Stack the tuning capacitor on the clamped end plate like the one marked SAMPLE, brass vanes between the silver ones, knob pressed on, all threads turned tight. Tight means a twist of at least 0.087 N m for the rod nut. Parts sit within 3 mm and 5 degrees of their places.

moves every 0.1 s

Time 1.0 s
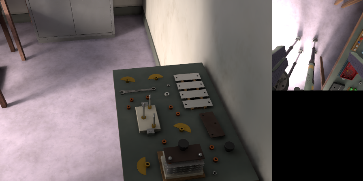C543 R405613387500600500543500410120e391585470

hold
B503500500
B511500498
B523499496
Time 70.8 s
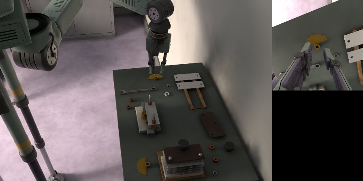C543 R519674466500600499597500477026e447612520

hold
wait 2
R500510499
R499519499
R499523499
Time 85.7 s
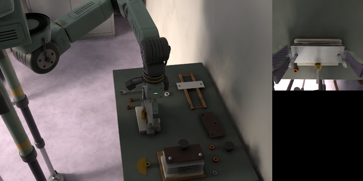C543 R512676412500600500512500401112e483615498

hold
R500485500
R499469501
R493455510500496500500
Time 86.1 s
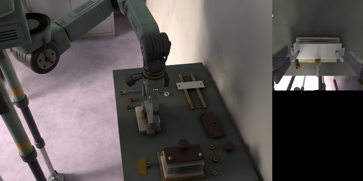C543 R512670412500600500512500401112e482612498

R484454522500490500460
R473473537500484500460
R466499547500480501460
R467524545500481501460
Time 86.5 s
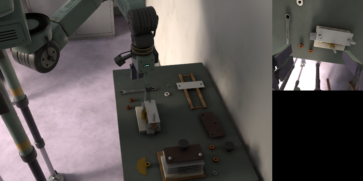C543 R502659425501600499531499405098e467607509

R475535534501485501460
R485536519501491501460
R493528509500496501460
R498515502500499500460
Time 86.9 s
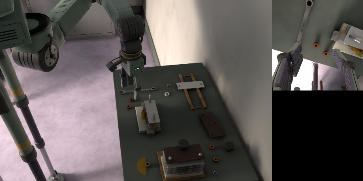C543 R495672434500600500545499410062e456613516

R499506501500500500463
hold
hold
hold
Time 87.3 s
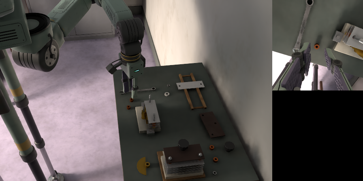C543 R495674435500600499545499410026e456614517

hold
hold
R499510500
R499519501e501503499
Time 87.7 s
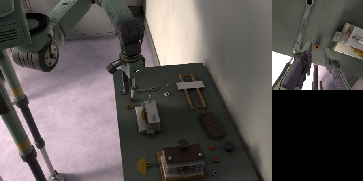C543 R495675435500600500545500411025e456615517

R499522501e501505500
R499517501501500500484e502504500
R499511500e502507501
R500505500500500500500e501503500
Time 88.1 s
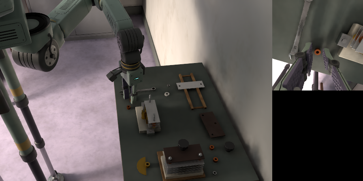C543 R494682435500600500545500411019e457617517

hold
hold
hold
hold
hold
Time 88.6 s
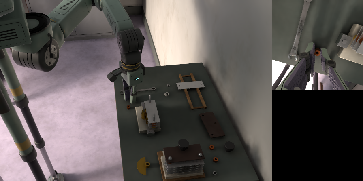C543 R494683435500600500545500411012e457617517

R500485500
R502469499
R510454492
R519449484
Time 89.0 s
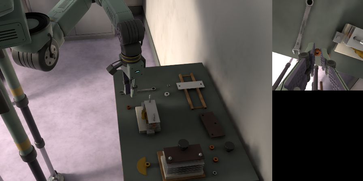C543 R495672434500600500545500411012e457612516

R530456475
R535472472
R531490475
R520503483
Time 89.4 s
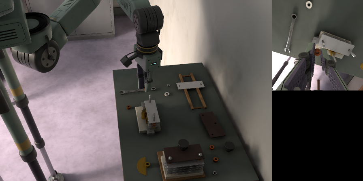C543 R508659424500600500545500410012e470605506

R509507492
R504505497
hold
hold
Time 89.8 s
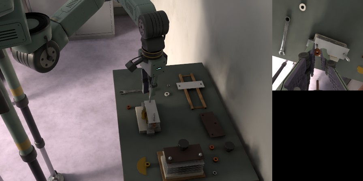C543 R511662422500600500545500411012e473605504

hold
hold
R500501501
R500503501
R500505501
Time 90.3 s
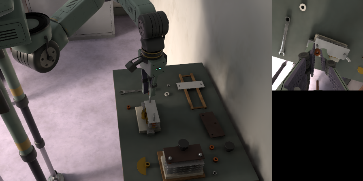C543 R511662422500600500545500411012e472606504

R500505500
R500506500
R500506500
R500506500
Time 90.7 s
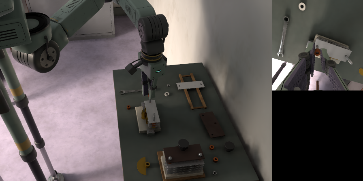C543 R510665422500600500545500411012e473607504

R500506500
R500506500
R500506500
R500506500
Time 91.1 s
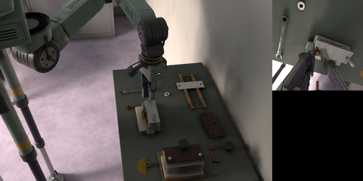C543 R510667422500600500545500411012e473608504

R500506500
R500506500
R500506500
R500507500
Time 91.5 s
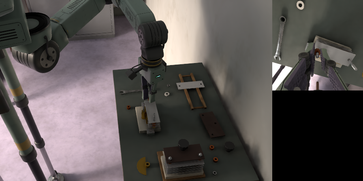C543 R510670422500600500545500411012e473609505

R500506500
R500506500
R500504500
hold
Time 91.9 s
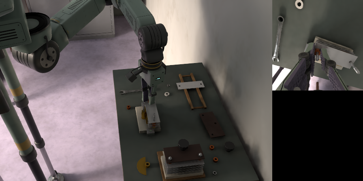C543 R510672422500600500545500411012e474610505

hold
hold
R500500500500500500509
hold
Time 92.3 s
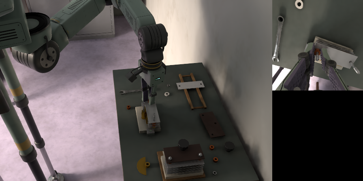C543 R510672422500600500545500411016e474610505

hold
hold
hold
hold
R500489500
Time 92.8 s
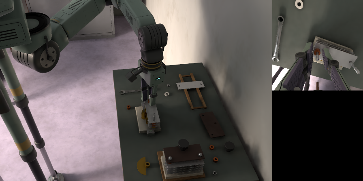C543 R510672422500600500545500411021e474610505

R498476501
R490464502500502500500
R479465504500505500504
R466485506500509500500
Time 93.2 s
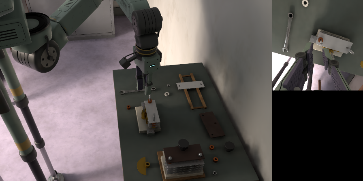C543 R505658423501600500541500409022e470605506

R458510508500511500500
R464529507500510501500
R476535504500507501500
R488532502
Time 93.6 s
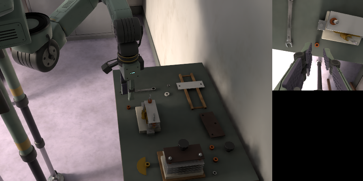C543 R492670425500600500529500404025e464610511

R495523501
R498512500
hold
hold
hold
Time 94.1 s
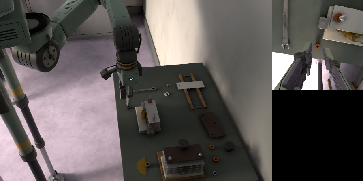C543 R491674425500600500529500404025e465613512

R500509500
R500519500
R500522500
R500518500500500500484
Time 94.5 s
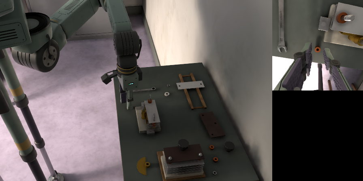C543 R491680425500600500529500404025e465616512

R500510500
R500504500
hold
hold
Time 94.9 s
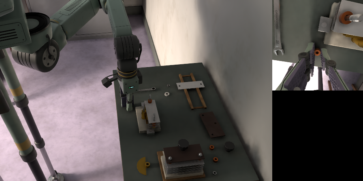C543 R491683425500600500529500404012e466617512

hold
hold
hold
R500488500
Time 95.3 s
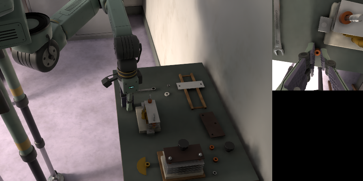C543 R491682425500600500529500404012e466617512

R500475500
R501460499
R504451496
R513453486
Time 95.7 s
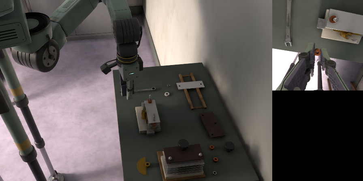C543 R492665424500600500529500404012e465610511

R522461474
R531476463
R535490458
R534500459
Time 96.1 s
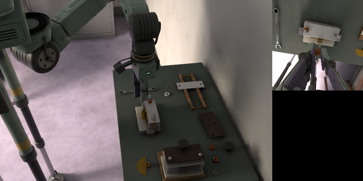C543 R505657410499600500529500404012e478603498

R530504465500500499500
R521509476
R513512485
R505510494
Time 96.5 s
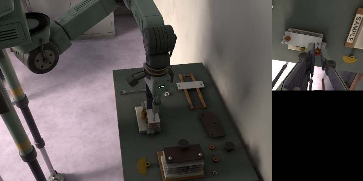C543 R513660401500600501529501404012e487603487

R501506498
R500502500
hold
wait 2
R500501500
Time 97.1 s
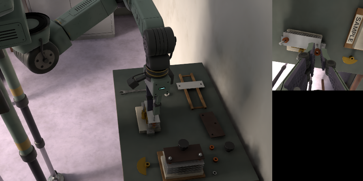C543 R513661401500600500529500404012e488604487

R500502500
R500504500
R500505500
R500506500
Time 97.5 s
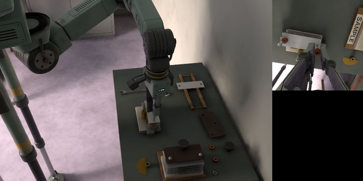C543 R513663401500600500529500404012e488604488

R500506501
R500506501
R500506500e499499500
R500506500
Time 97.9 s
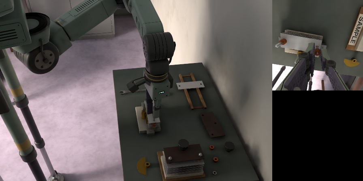C543 R513666401500600500529500404012e488605488

R500506500
R500506500
R500506500
R500506500
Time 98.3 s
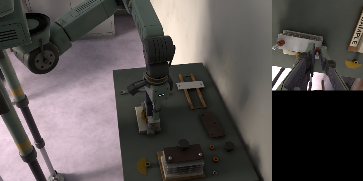C543 R513668401500600500529500404012e488606488

R500506500
R500506500
R500506500
R500506500
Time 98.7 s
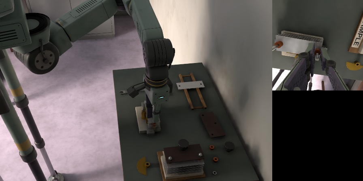C543 R513670401500600500529500404012e488607488

R500506500
hold
hold
hold
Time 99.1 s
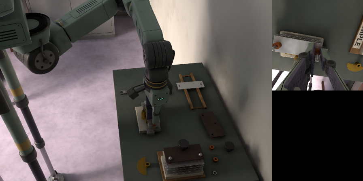C543 R513672401500600500529500404012e489607488

R500500500500500500509
hold
hold
hold
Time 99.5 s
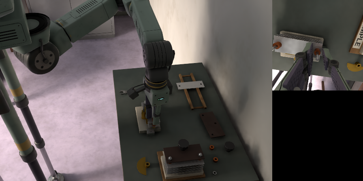C543 R513672401500600500529500404021e489607488

hold
hold
R500488500
R500475499
R499461494
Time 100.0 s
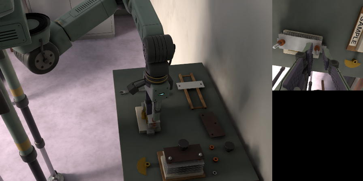C543 R513665401500600500529500404021e488605488

R497458486500501500505
R494479470
R491505455
R490525448
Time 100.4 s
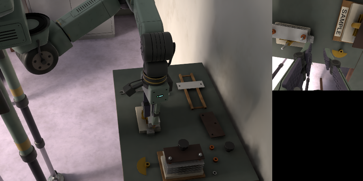C543 R510659387500600500528500404026e492600478

R490530449
R490529454
R491526461
R494521472
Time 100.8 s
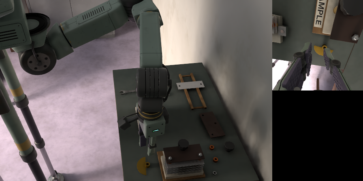C543 R507670369500600501528501404026e501603461

R496516481
R499508490
hold
hold
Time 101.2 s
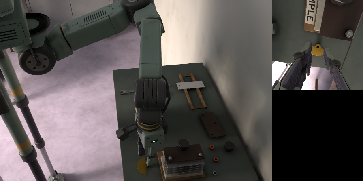C543 R506673366500600500528500404026e502605456

hold
R500510500
R500520499
R499523499
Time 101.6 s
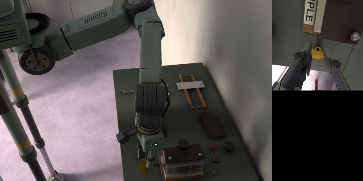C543 R506679366500600500528500404026e503607456

R500517499500500500484
R500510500
R500505500
hold
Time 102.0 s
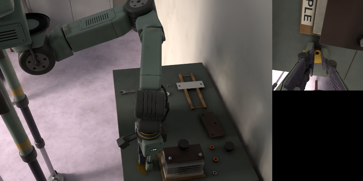C543 R506682366500600500528500404014e504609455

hold
R500500500
hold
hold
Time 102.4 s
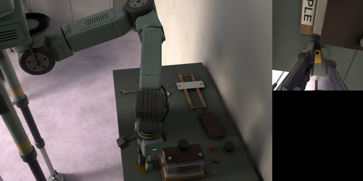C543 R506682366500600500528500404013e504609455

R500489502500495500500
R500477506500488500500
R499470512500476500500
R499472518500465500500e492490519
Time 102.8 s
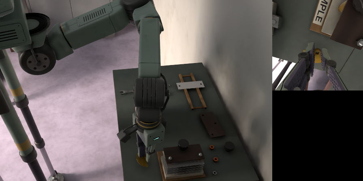C543 R506673369501600500550500414013e502604458

R500477521500459500500e492494521
R500483521500457501500e494500521
R500487521500457501500e494502520
R500489521500457500500e491496520
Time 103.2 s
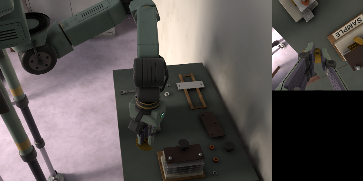C543 R506666378500600499591500458013e499604467

R500490521501456500500e492499520
R499489521501456500500e492500519
R500490521500456501500e489495520
R500490522500456500500e490500520
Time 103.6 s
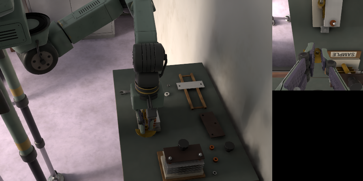C543 R506662386500600500598500519013e494602475

R499489521500457500500e490500519
R499490521500457500500
R500489522500456501500e486494518
R500489522500456501500e488500517
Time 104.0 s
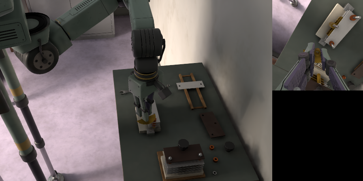C543 R505657395500600499569500572013e489601483

R500490522500456501500e486496517
R500491521501457500500e488499516
R499491521501456500500e486497516
R499494522500456500500e482493516
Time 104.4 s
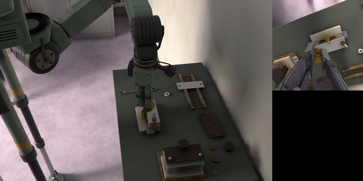C543 R505654404500600500515500599013e484601491

R500499521500457500500e485499516
R499504519500461500500e490507515
R500512514500472501500e494509511
R500515508501484500500
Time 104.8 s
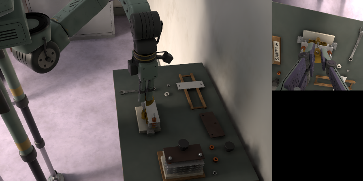C543 R505657411500600500468500595013e478602497

R500512503501493500500
R500506501
hold
hold
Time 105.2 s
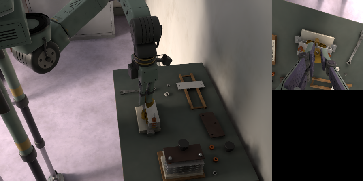C543 R505659411500600500464500593013e478602497

hold
R500500499
R500501499
R500503499
R500505499
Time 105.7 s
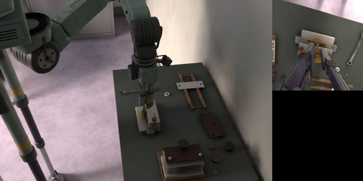C543 R505660411500600500464500593013e478602497

R500506499
R500506500
R500506500
R500506500
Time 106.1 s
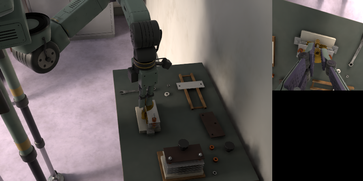C543 R505662411500600500464500593013e479603497

R500506500
R500506500
R500506500
R500506500
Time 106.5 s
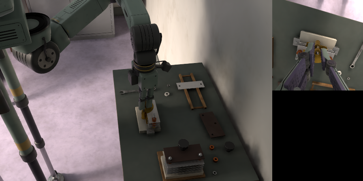C543 R505665411500600500464500593013e479604497

R500506500
R500506500
R500506500
R500506500
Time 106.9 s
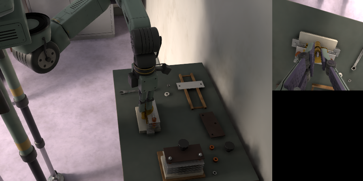C543 R505667411500600500464500593013e479605497

R500506500
R500506500
R500506500
hold
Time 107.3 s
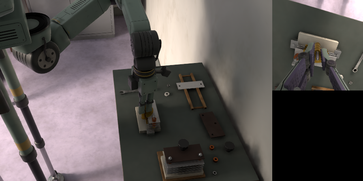C543 R505670411500600501464500593013e480606498

hold
hold
R500500500499500500510
R500500500499500500509
hold
